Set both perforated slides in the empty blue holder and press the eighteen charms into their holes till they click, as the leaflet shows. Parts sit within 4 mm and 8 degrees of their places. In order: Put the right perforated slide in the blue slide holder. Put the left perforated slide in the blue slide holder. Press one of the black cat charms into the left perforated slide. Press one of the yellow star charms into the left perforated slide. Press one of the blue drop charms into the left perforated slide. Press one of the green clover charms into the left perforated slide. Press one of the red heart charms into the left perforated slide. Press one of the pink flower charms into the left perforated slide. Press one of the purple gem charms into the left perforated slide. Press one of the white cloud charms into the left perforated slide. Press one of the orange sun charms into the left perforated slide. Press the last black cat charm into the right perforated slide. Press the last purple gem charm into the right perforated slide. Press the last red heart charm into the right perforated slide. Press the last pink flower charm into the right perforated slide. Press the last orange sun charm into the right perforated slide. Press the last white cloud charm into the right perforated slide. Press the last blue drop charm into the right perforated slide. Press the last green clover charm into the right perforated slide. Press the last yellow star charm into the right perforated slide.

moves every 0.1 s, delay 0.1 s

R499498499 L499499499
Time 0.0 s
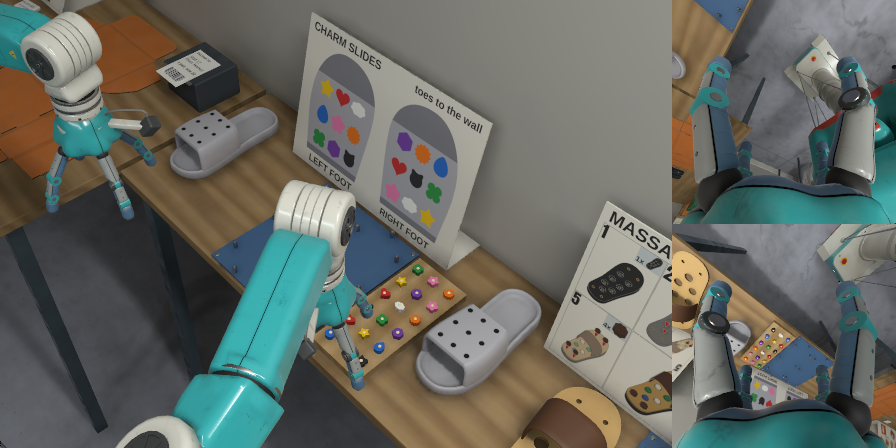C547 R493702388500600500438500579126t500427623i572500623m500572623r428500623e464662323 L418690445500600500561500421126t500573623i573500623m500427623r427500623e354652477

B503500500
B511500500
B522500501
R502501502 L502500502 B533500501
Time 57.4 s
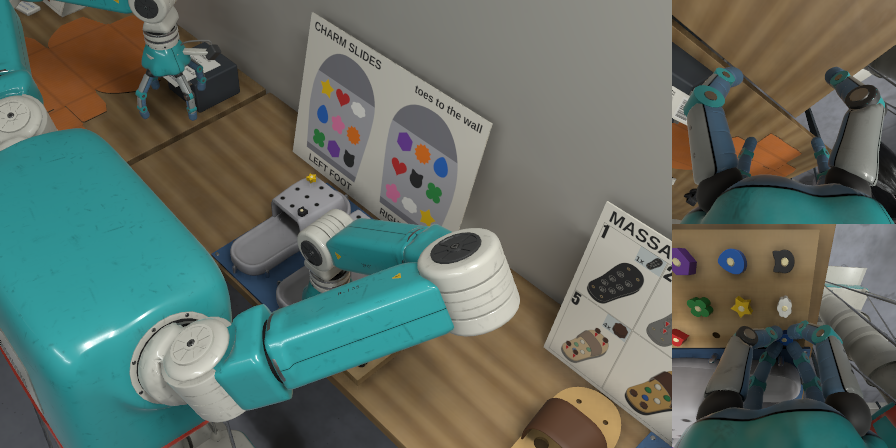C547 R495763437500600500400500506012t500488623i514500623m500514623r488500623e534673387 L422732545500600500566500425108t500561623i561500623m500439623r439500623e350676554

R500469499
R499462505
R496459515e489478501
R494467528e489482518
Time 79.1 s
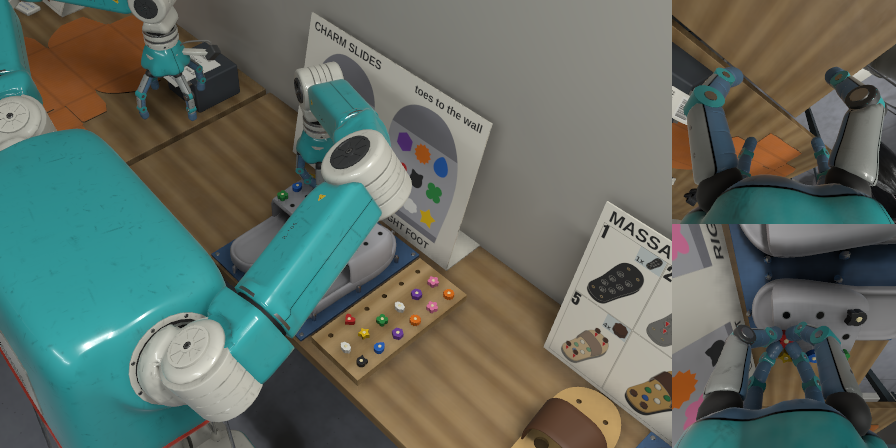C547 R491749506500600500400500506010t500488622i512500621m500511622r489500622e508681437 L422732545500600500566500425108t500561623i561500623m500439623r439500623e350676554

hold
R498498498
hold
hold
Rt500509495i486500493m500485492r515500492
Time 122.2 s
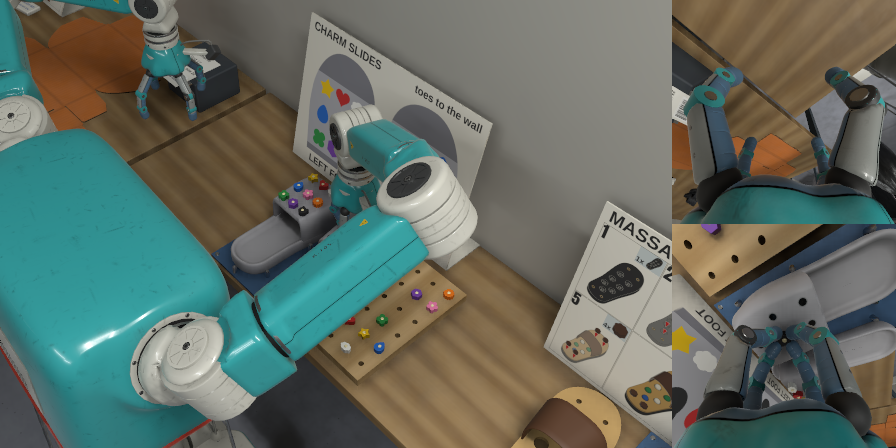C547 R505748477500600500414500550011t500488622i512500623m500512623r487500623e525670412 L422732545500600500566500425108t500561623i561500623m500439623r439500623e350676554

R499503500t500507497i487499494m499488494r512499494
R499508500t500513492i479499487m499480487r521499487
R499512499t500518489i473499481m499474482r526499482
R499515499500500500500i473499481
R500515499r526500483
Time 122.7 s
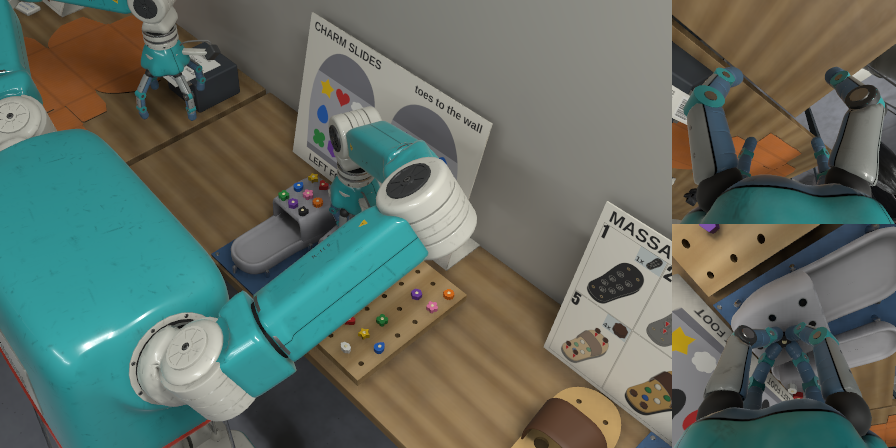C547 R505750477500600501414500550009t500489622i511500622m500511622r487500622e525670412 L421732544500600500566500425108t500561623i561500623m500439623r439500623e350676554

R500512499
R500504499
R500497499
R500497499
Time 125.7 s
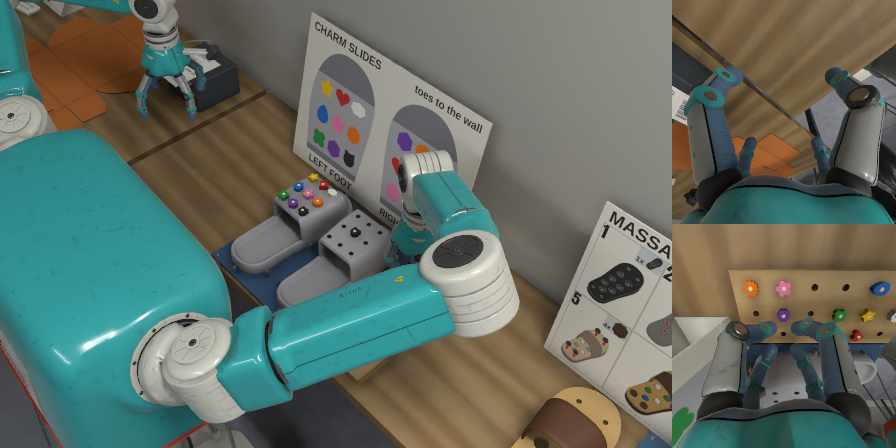C547 R531757457499600500400499505025t500480623i519500623m500519623r480500623e536679389 L422732545500600500566500425108t500561623i561500623m500439623r439500623e350676554

R500516499e501505505
R499509500
R499505499
R500502499
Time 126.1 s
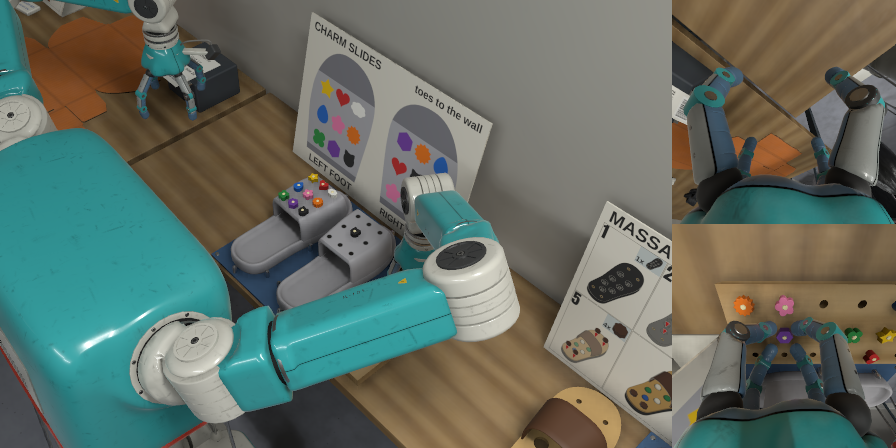C547 R531764457500600500400500505025t500480623i519500623m500519623r480500623e536681390 L422732545500600500566500425108t500561623i561500623m500439623r439500623e350676554

hold
hold
hold
Rt500505500i495500500m500496500r505500500
hold
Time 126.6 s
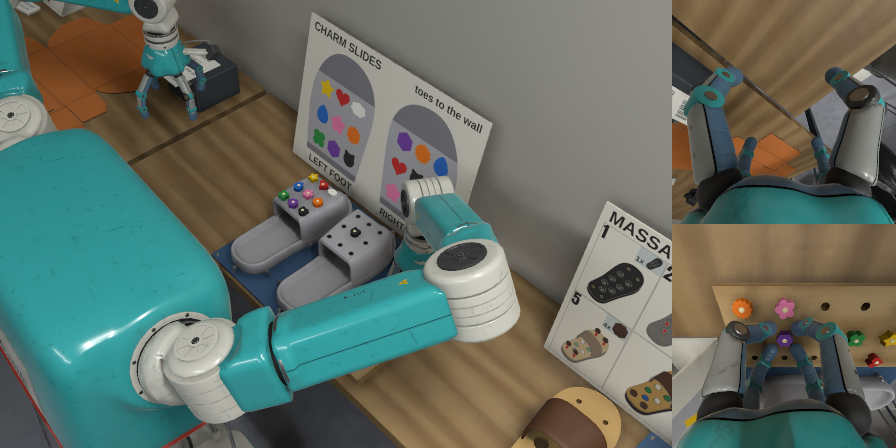C547 R531764457500600500400500505024t500481623i519500623m500519623r481500623e536681390 L422732545500600500566500425108t500561623i561500623m500439623r439500623e350676554

Rt500505500i495500500m500496500r505500500
Rt500505500i495500500m500495500r505500500
Rt500505500i495500500r505500500
Rt500501499i498500499m500499499r502500499
Rt500504497i493500496m500494496r506500496
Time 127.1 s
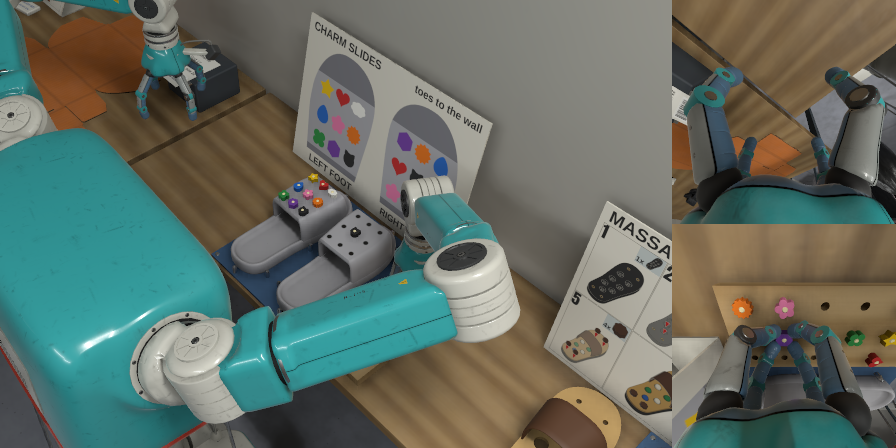C547 R531764457500600500400500505015t500487624i514500624m500515624r486500624e536681390 L422732545500600500566500425108t500561623i561500623m500439623r439500623e350676554

Rt500507496i489500494m500489494r511500494
R499496500m500490496r510500495
R499490500m500491496
R499480500
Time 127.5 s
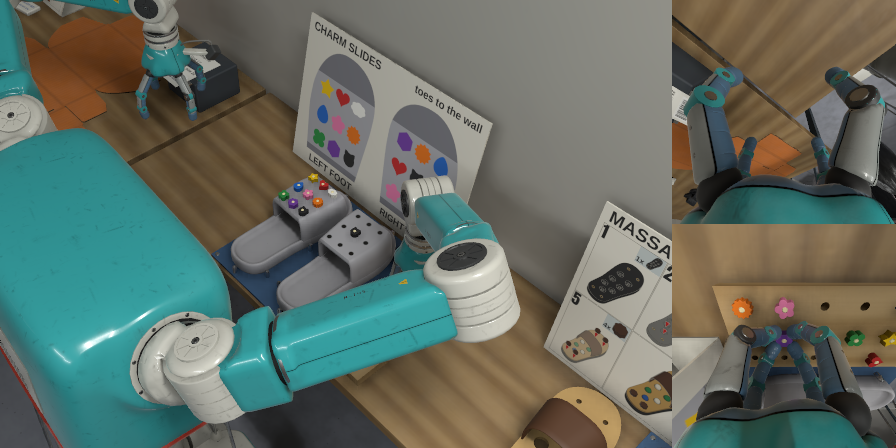C547 R531763457500600500400500505013t500487623i513500623m500514623r486500623e536680390 L422732545500600500566500425108t500561623i561500623m500439623r439500623e350676554

R498469501
R494462507
R487460517
R480468526
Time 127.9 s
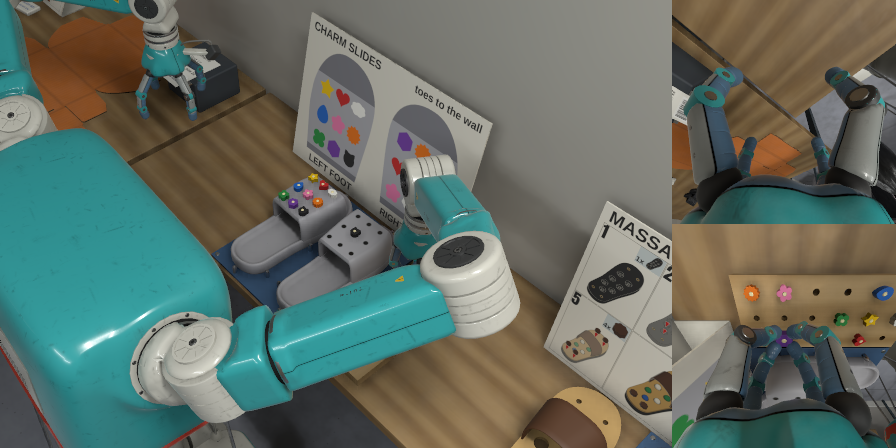C547 R529750459500600501400500505013t500487623i513500623m500514623r486500623e534674391 L422732545500600500566500425108t500561623i561500623m500439623r439500623e350676554

R474482534
R470492539500499500500
R469497540
R470498538
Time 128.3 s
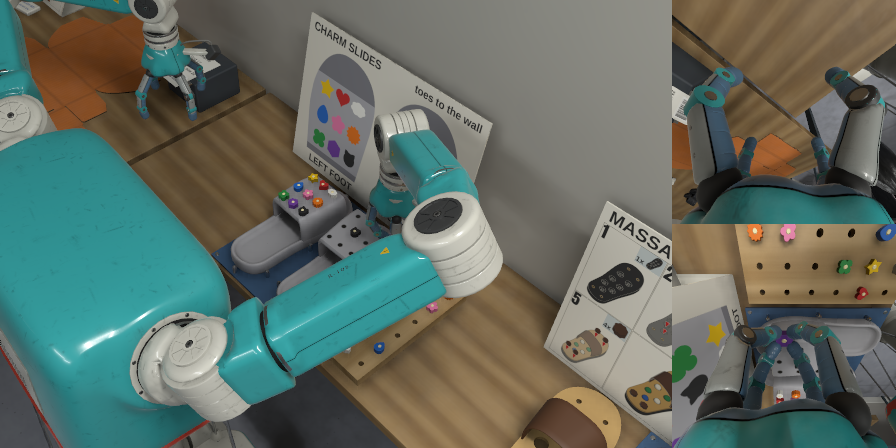C547 R518743474500600500400500504013t500487623i513500623m500514623r486500623e529672407 L422732545500600500566500425108t500561623i561500623m500439623r439500623e350676554

R473499534
R480501526e485501528
R489505514
R495505505
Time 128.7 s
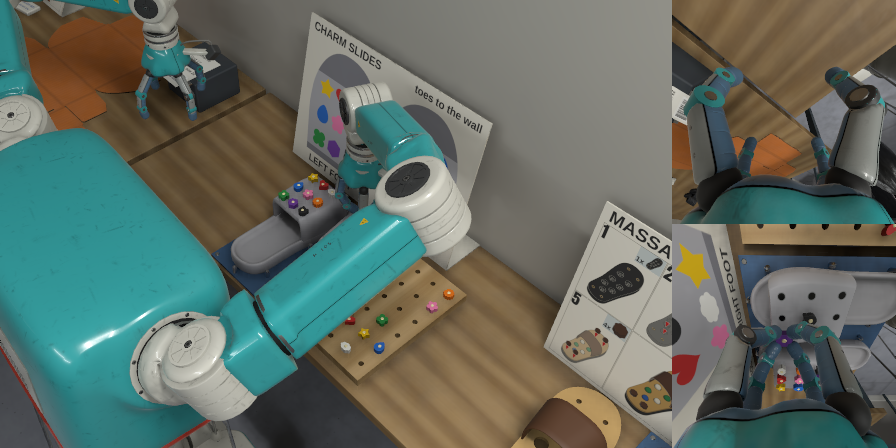C547 R507744487500600500400500504013t500487623i513500623m500514623r486500623e522673418 L422732545500600500566500425108t500561623i561500623m500439623r439500623e350676554

R498503501
hold
hold
R500499499
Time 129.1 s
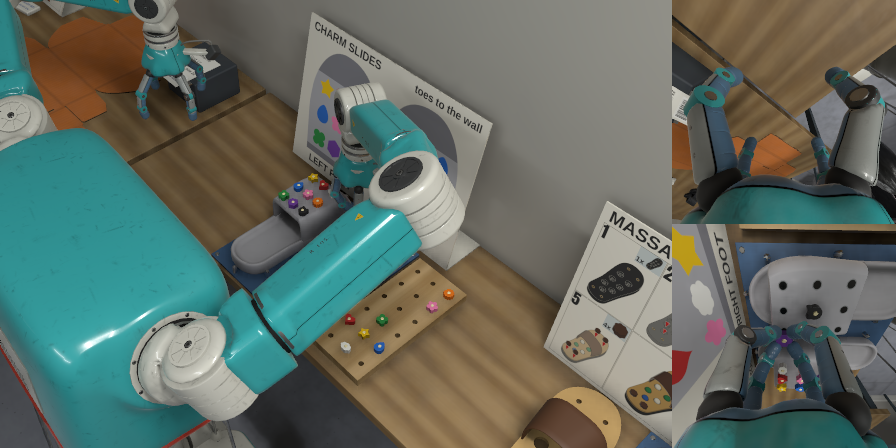C547 R507746488500600500400500504013t500487623i513500623m500514623r486500623e522674419 L422732545500600500566500425108t500561623i561500623m500439623r439500623e350676554

hold
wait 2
R499500500
R499503500
R499506499
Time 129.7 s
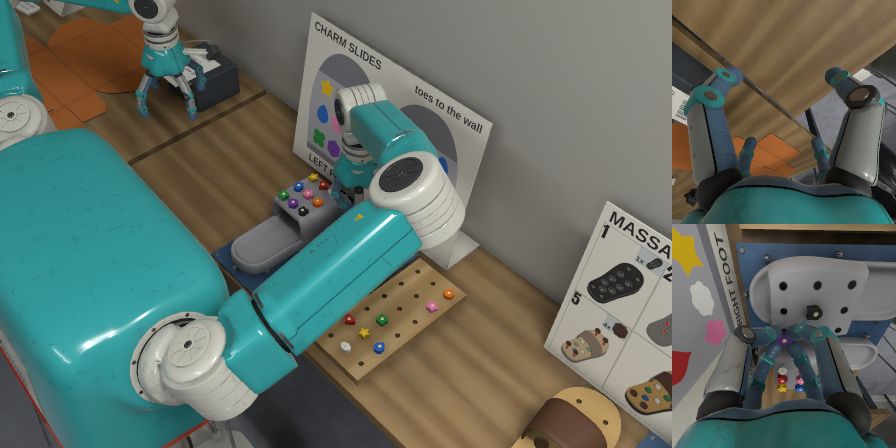C547 R507746488500600500400500504013t500487623i513500623m500514623r486500623e522674419 L422732545500600500566500425108t500561623i561500623m500439623r439500623e350676554

R499507499
hold
hold
R500499499
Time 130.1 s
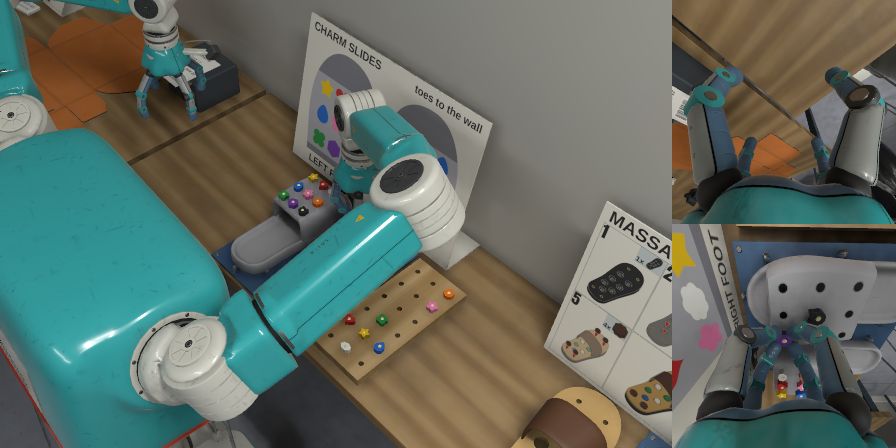C547 R507749488500600500400500504013t500487623i513500623m500514623r486500623e523675419 L422732545500600500566500425108t500561623i561500623m500439623r439500623e350676554

hold
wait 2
R500504500t500511494i484500491m500484492r516500492
R499508500t500517489i475500483m500476484r524500484
R499512499t500519488i474500481m500474482r526500482
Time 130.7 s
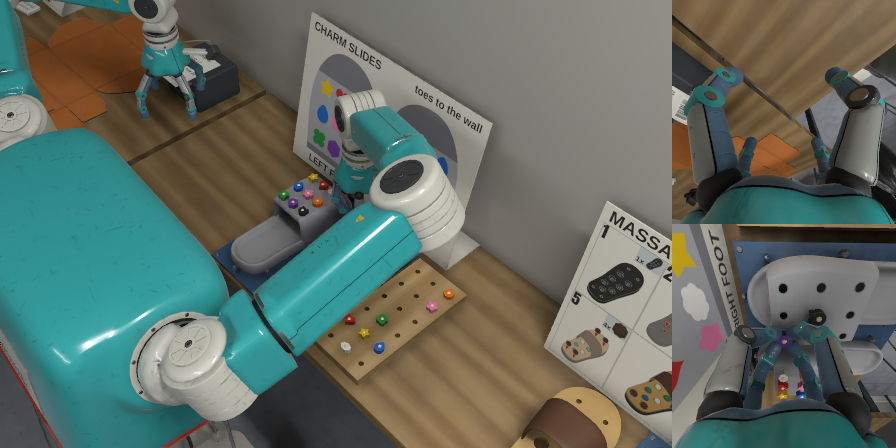C547 R507749488500600501400500505012t500488622i513500622m500513622r487500622e523676420 L421732545500600500566500425108t500561623i561500623m500439623r439500623e350676554

R499515499i474500482m500475483
R499515499499499500500t500518489m500475483r526500482
R499512498
R499504498r526500483
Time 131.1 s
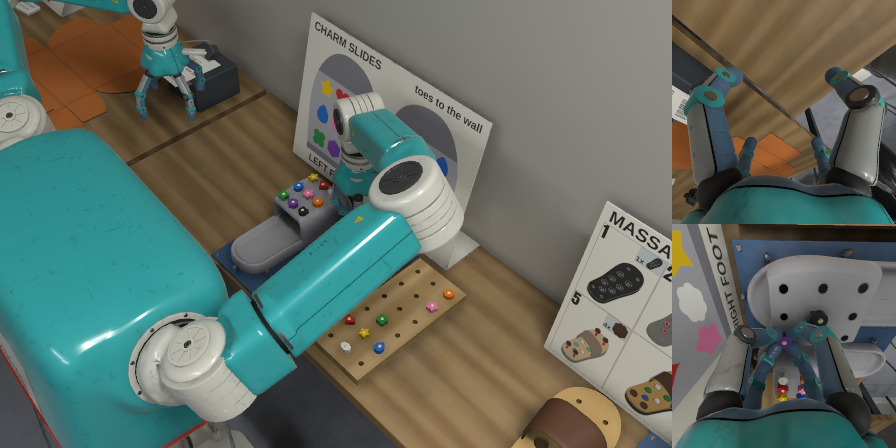C547 R507750488501600501400500504011t500488622i512500622m500513621r487500622e523676420 L421732544500600500566500425108t500561623i561500623m500439623r439500623e350676554

R499497499
R500497499
hold
R499498499
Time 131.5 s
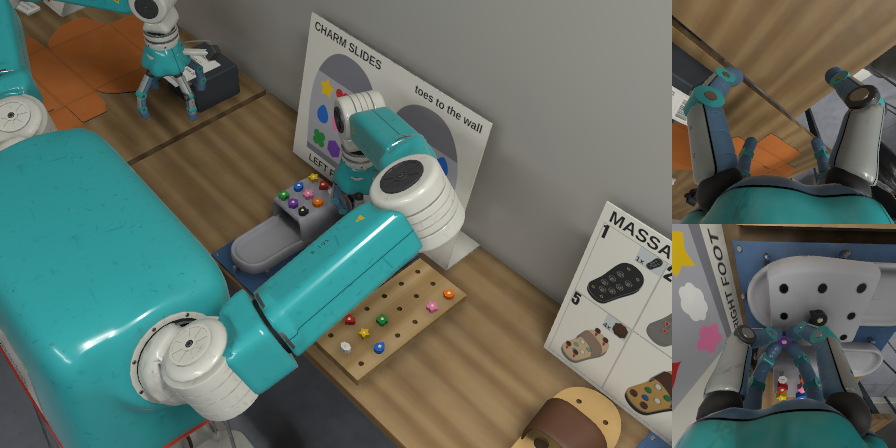C547 R507749488500600500400500504011t500488622i512500622m500513622r487500622e523676420 L422732545500600500566500425108t500561623i561500623m500439623r439500623e350676554

hold
Rt500514492i480500488m500480488r521500487
Rt500505498i493500497m500493497r508500497
Rt500499500i501500500m500501500r499500500
Rt500498500i502500500m500502500r498500500
Rt500497499i502500499m500503499r497500499
Rt500497500i503500500r497500500
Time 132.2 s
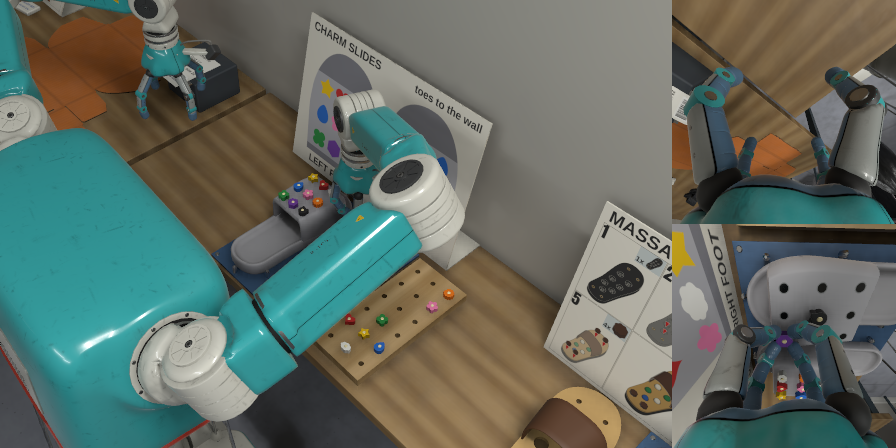C547 R507749488500600500400500504018t500485622i515500622m500516622r485500622e523676420 L422732545500600500566500425108t500561623i561500623m500439623r439500623e350676554

Rt500497500i503500500m500502500r497500500
Rm500501500r497500500
R499498500t500498500i501500500r498500500
R500493500
R499487497
R498484484t500499501i501500501m500501501r499500501
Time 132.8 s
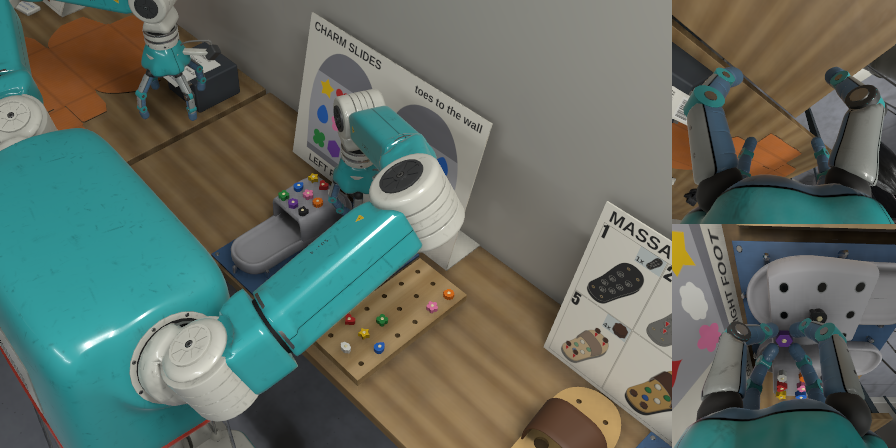C547 R507748488500600500400500504022t500482622i517500622m500517622r482500622e523674419 L422732545500600500566500425108t500561623i561500623m500439623r439500623e350676554

R496486470500501500500t500499501i502500501m500502501
R495491458t500499501
R494496451t500499500r499500500
R494498448i501500500m500501501
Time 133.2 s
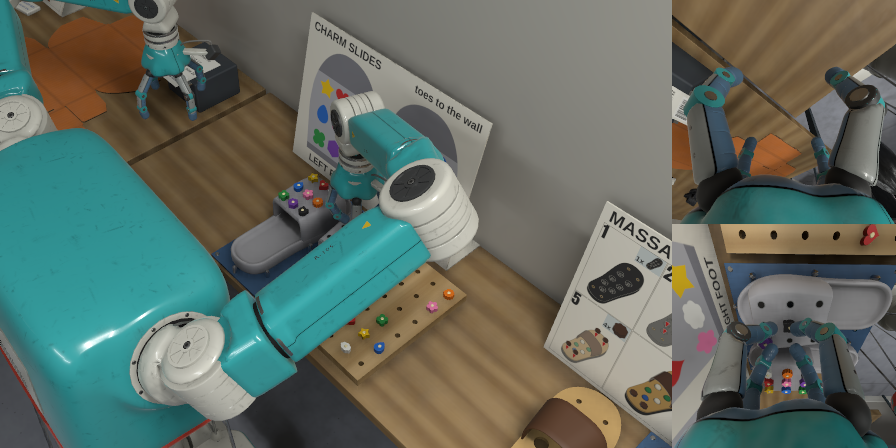C547 R505743474500600500400500505024t500481623i519500623m500519622r481500623e527668405 L422732545500600500566500425108t500561623i561500623m500439623r439500623e350676554

R493499447500501500500
R494504448
R494512452
R495526465
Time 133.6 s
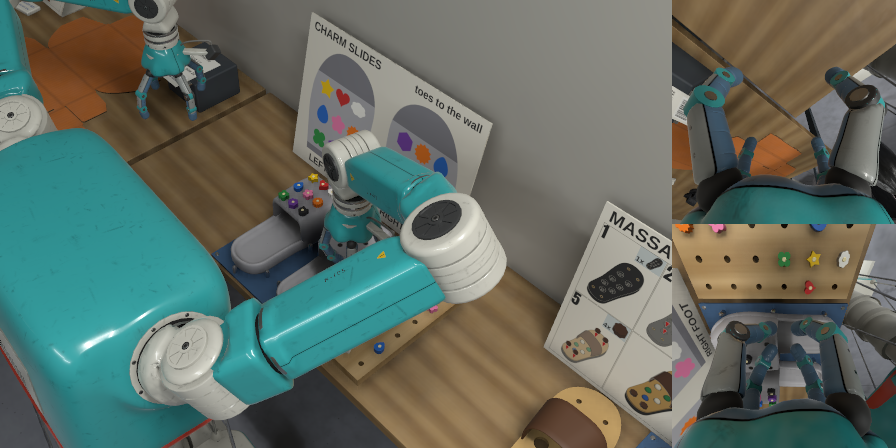C547 R503745451501600501400500505026t500480623i519500623m500520623r480500623e531666387 L421732545500600500566500425108t500561623i561500623m500439623r439500623e350676554

R497537479
R499535491e505514507
R499527497e504512509
R499517499e503510507
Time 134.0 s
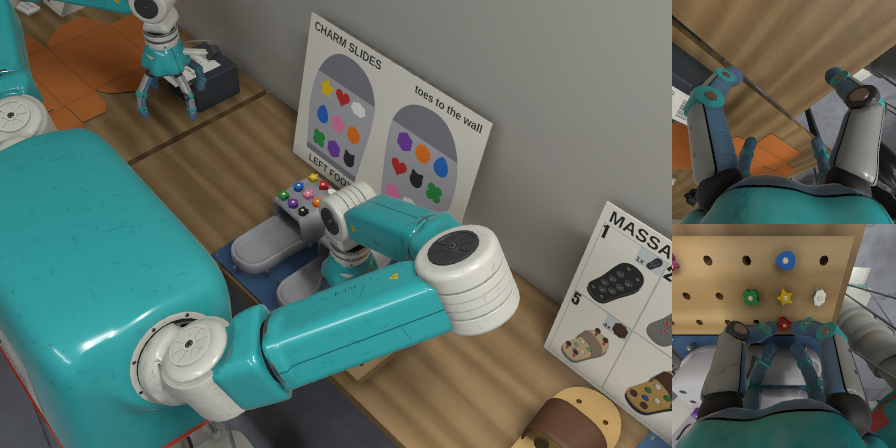C547 R503759443500600500400500505026t500480623i520500623m500520623r480500623e534673387 L422732545500600500566500425108t500561623i561500623m500439623r439500623e350676554

R500511500
R500506500
hold
hold
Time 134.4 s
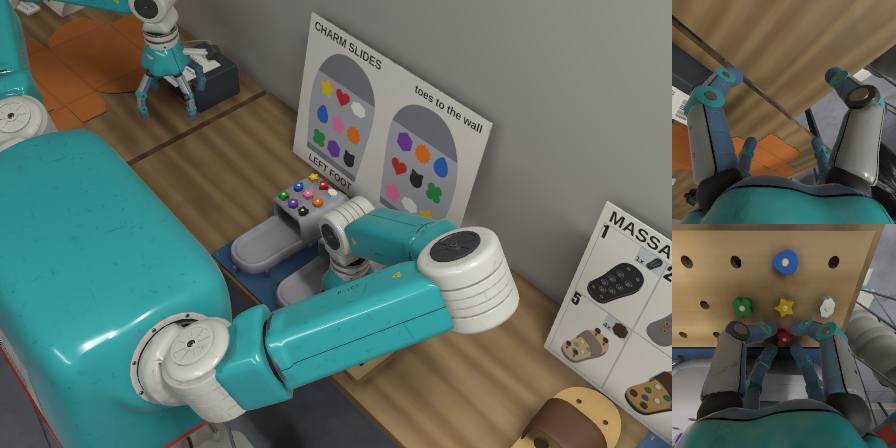C547 R503764443500600500400500505026t500480623i520500623m500520623r480500623e535675389 L422732545500600500566500425108t500561623i561500623m500439623r439500623e350676554

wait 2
Rt500505500i495500500m500495500r504500500
hold
Rt500505500i495500500m500494500r504500500
Rt500505500i495500500m500494500r505500500
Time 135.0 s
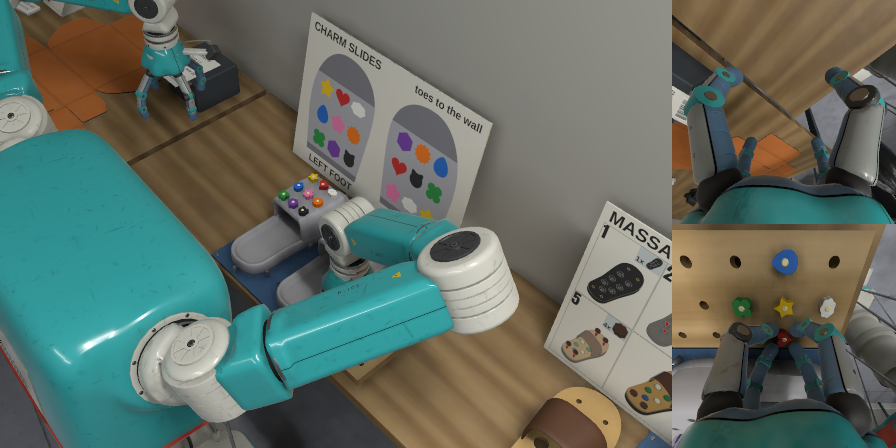C547 R503764443500600500400500505018t500484623i516500623m500516624r483500623e535675389 L422732545500600500566500425108t500561623i561500623m500439623r439500623e350676554

Rt500505500i495500500m500494500r505500500
Rt500499500i495500500m500498499r505500500
Rt500499500i494500500m500499499r500500499
Rt500505498i495500498m500493497r505500498
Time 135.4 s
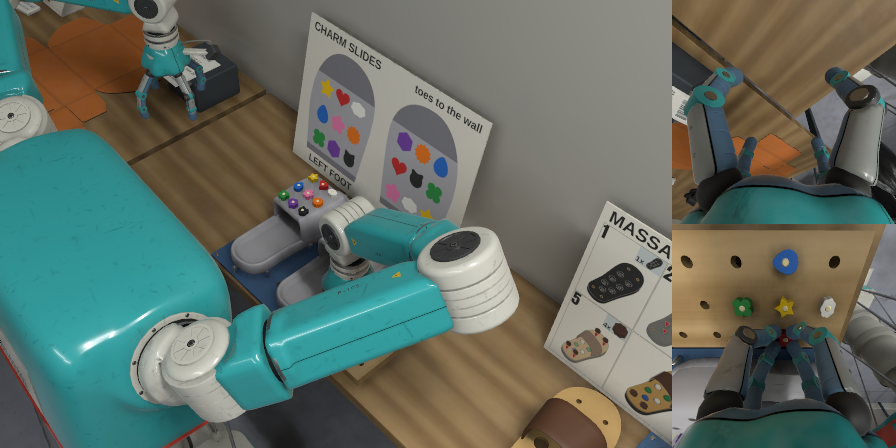C547 R503764443500600500400500505014t500486624i512500624m500514624r485500624e535675389 L422732545500600500566500425108t500561623i561500623m500439623r439500623e350676554

Rt500509496i491500494m500488494r510500495
Rt500507497i493500495m500489495r509500496
R499496500
R499491500
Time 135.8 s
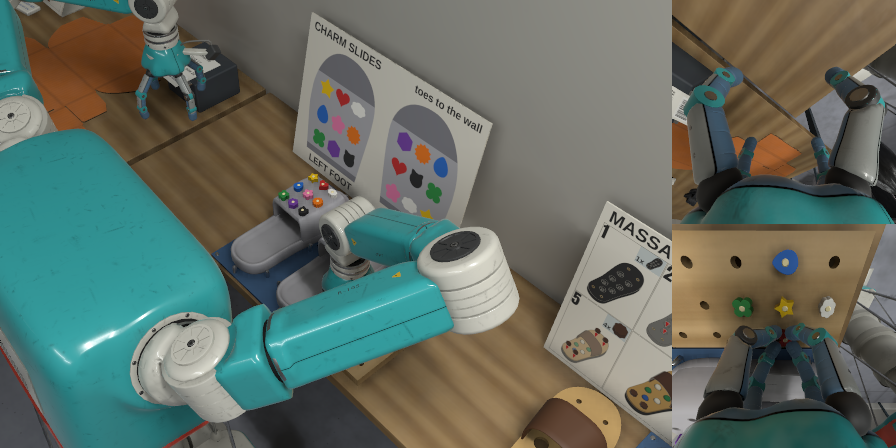C547 R503764443500600500400500505012t500487623i511500623m500513624r486500623e535675389 L422732545500600500566500425108t500561623i561500623m500439623r439500623e350676554

R499480499
R499467499
R499460506
R499460517
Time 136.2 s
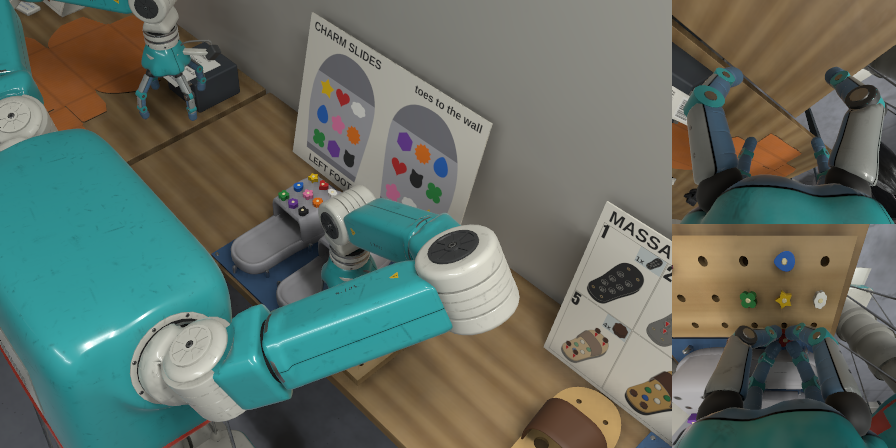C547 R502754443500600501400500505012t500487623i511500623m500513624r486500623e532669385 L422732545500600500566500425108t500561623i561500623m500439623r439500623e350676554

R499468530499499500500
R499483542e491494536
R498494549500499500500e491501544
R498499551e490506544
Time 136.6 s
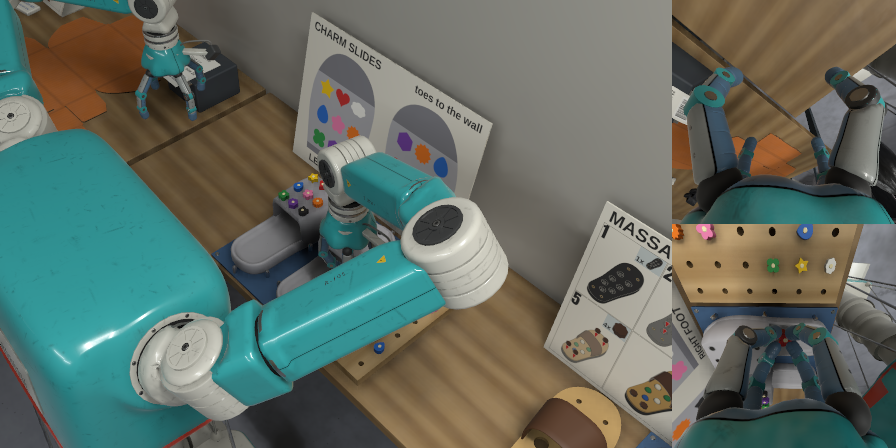C547 R502743458500600500400500504012t500487623i511500623m500513624r486500623e528666398 L422732545500600500566500425108t500561623i561500623m500439623r439500623e350676554

R498500548501499500500
R498499544
R498501533i494501497
R499505519
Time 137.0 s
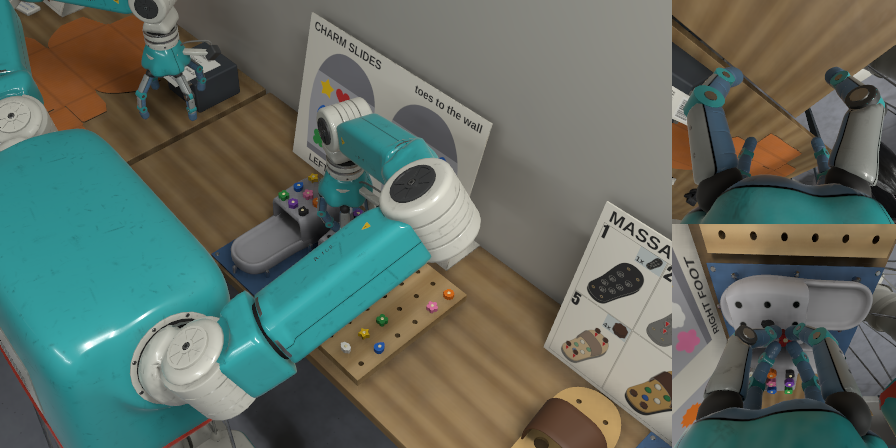C547 R501743477500600500400500503012t500487623i511500623m500513624r486500623e524669411 L422732545500600500566500425108t500561623i561500623m500439623r439500623e350676554

R500505507i494501497r508501496
R500503502i494501497m501489495r508501496
hold
hold
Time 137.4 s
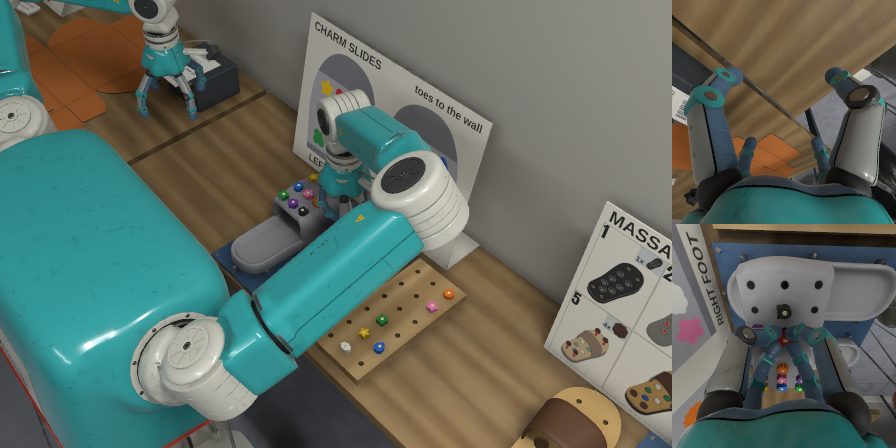C547 R501745482500600500400500503012t500487623i511500623m500513624r486500623e523671416 L422732545500600500566500425108t500561623i561500623m500439623r439500623e350676554

hold
hold
R500500499
R500502499
R500505500
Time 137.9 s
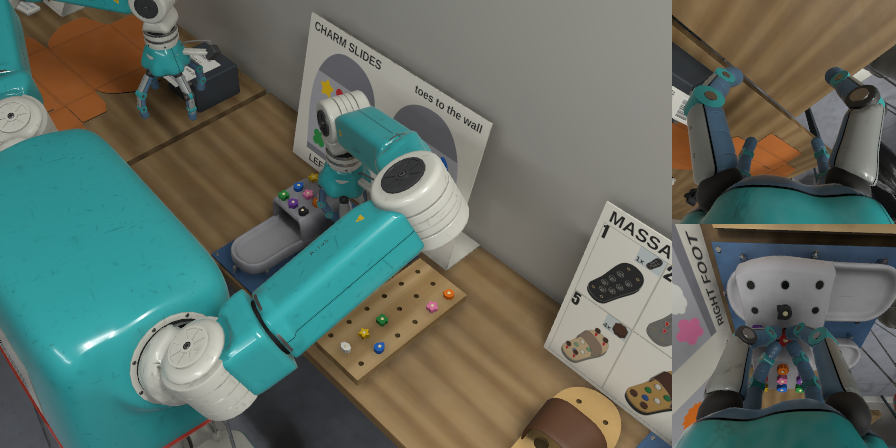C547 R501746482500600500400500503012t500487623i511500623m500513624r486500623e523672416 L422732545500600500566500425108t500561623i561500623m500439623r439500623e350676554

R499506500
R499504499
R499501499i494501497m501489494r508501496
Ri494501497m501489494r508501496
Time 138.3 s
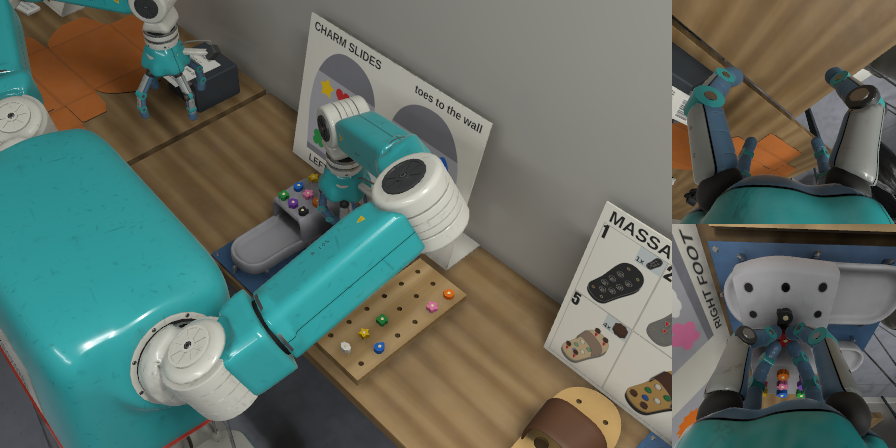C547 R501748482500600500400500503012t500487623i512500623m500512623r486500623e523672417 L422732545500600500566500425108t500561623i561500623m500439623r439500623e350676554

Ri494501497m501489494r508501496
R499500499t500508496i492501496m502487493r510501495
R499504499t500513493i485501492m502480489r517501491
R499508499t500518489i478501486m501473482r524501485
R499513499t500520487i475501483m501470479r527501482
R499517499t500520487i475501483m502470478r527501482
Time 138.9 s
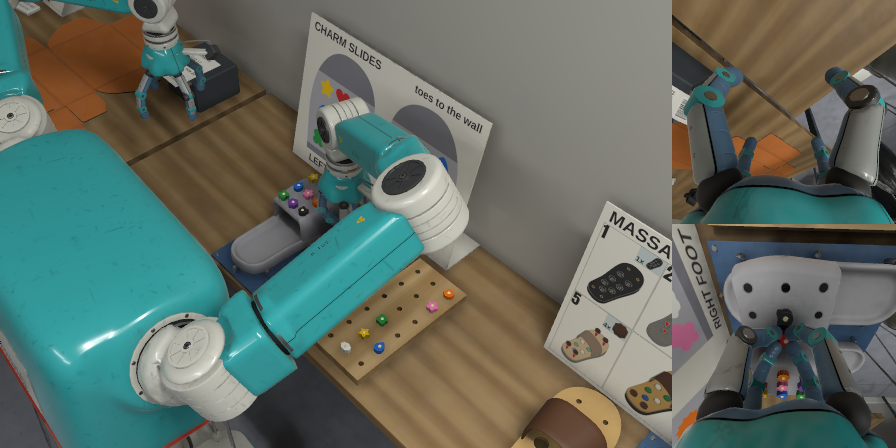C547 R501749482500600501400500503010t500488622i511500622m500512623r488500622e523673417 L421732544500600500566500425108t500561623i561500623m500439623r439500623e350676554

R499516499i473500481m500471480
R500514499
R500507499
R500499498 L501499501
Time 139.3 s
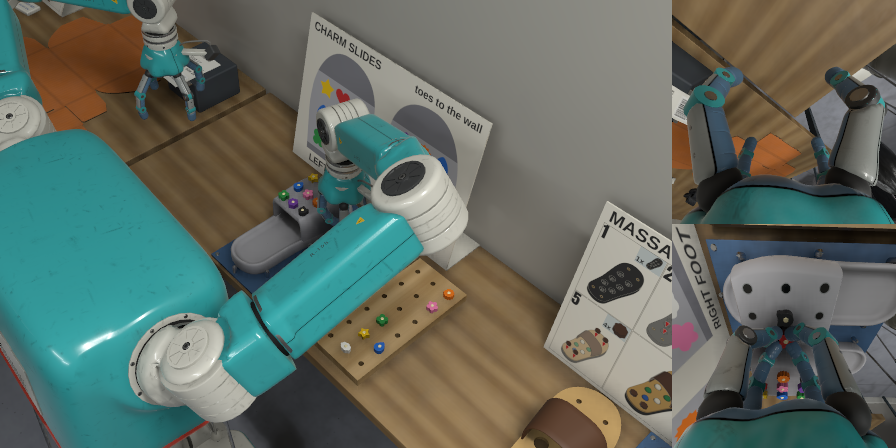C547 R501749482500600501400500503010t500488622i511500622m500511622r488500622e523673417 L421732544500600500566500425108t500561623i561500623m500439623r439500623e350676554

R499498499
R499499499
hold
Rt500517490i477500484m500473482r524500485
Rt500514493i481500489m500478488r519500489
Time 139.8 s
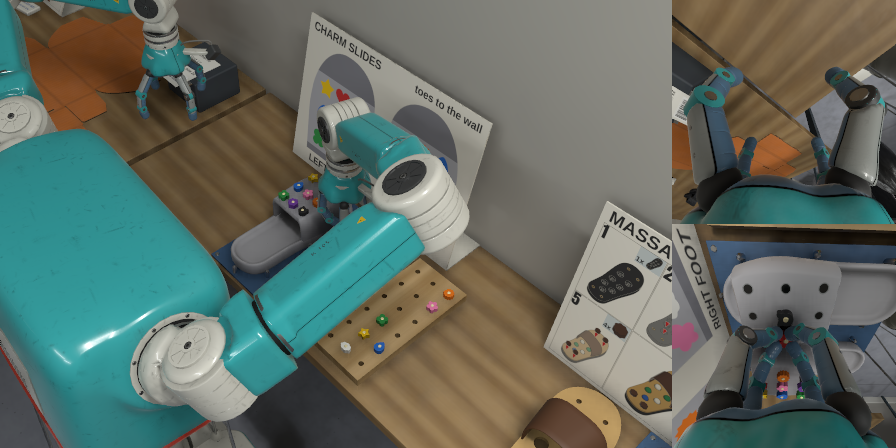C547 R501749482500600501400500503011t500488623i511500623m500512624r487500623e523673417 L422732545500600500566500425108t500561623i561500623m500439623r439500623e350676554

Rt500505498i493500497m500492497r507500497
Rt500499500i501500500m500501500r499500500
Rt500498500i502500500m500502500r498500500
Rt500497499i503500499m500503499r497500499
Rt500496499i504500499m500504499r497500499
Rt500494500i506500500m500507500r494500500
Rt500496501m500507500
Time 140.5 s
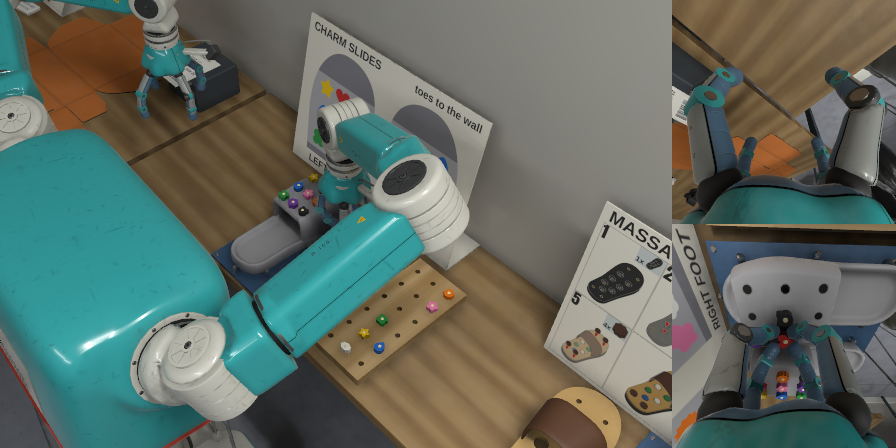C547 R501749482500600500400500503021t500483623i516500622m500517623r483500622e523673417 L422732545500600500566500425108t500561623i561500623m500439623r439500623e350676554

Ri504500501r498500501
hold
R500497500t500499500m500500501
R500492499m500499500
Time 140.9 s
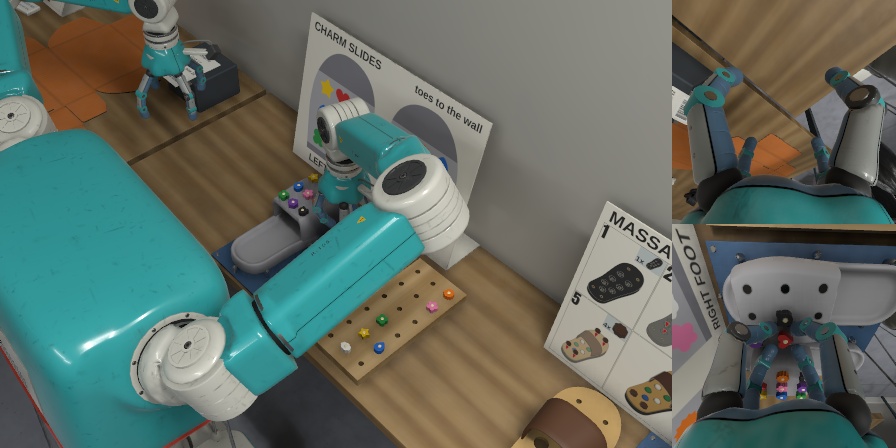C547 R501749482500600500400500503028t500481623i519500623m500522623r480500623e523673417 L422732545500600500566500425108t500561623i561500623m500439623r439500623e350676554

R502487497
R511486488
R523487478m500499500
R533492469
